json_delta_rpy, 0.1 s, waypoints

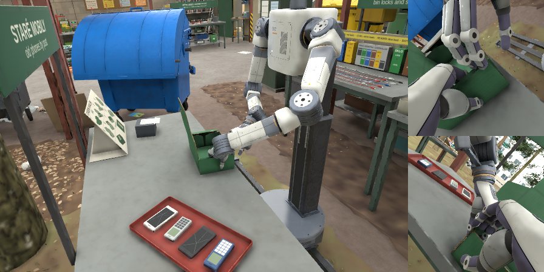R 419 145 877, 45 23 -86, 76 41 50, 54, tips 15 13 124, 21 81 126, 4 83 125, -13 81 122, -27 82 110. L 500 164 832, -2 -14 -99, 20 97 -14, 9, tips 15 -50 124, 21 -74 125, 4 -74 125, -13 -70 121, -28 -87 110. Base. Camera 865 1117 1499, -26 -85 -45, -94 32 -6

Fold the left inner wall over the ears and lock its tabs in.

{"right": {"position": {"x": -0.1, "y": -1.0, "z": -11.3}, "rotation": {"roll": -0.7, "pitch": 2.0, "yaw": 0.1}, "grip": 0.40, "thumb": {"thumb_x": 0.1, "thumb_y": -0.2, "thumb_z": 0.0}, "index": {"index_x": 0.3, "index_y": -0.6, "index_z": -0.6}, "middle": {"middle_x": 1.0, "middle_y": -10.9, "middle_z": 0.9}, "ring": {"ring_x": 0.0, "ring_y": 0.2, "ring_z": 0.0}, "little": {"little_x": 0.0, "little_y": 0.1, "little_z": 0.0}}, "left": {"position": {"x": 1.3, "y": 0.1, "z": -1.0}, "rotation": {"roll": 0.4, "pitch": 0.5, "yaw": 0.4}, "grip": 0.00, "thumb": {"thumb_x": 3.0, "thumb_y": -17.7, "thumb_z": -8.0}, "index": {"index_x": -1.0, "index_y": 6.8, "index_z": -1.0}, "middle": {"middle_x": 0.0, "middle_y": 3.9, "middle_z": -1.0}, "ring": {"ring_x": 0.0, "ring_y": 2.0, "ring_z": 0.0}, "little": {"little_x": 0.3, "little_y": 0.9, "little_z": 0.0}}}
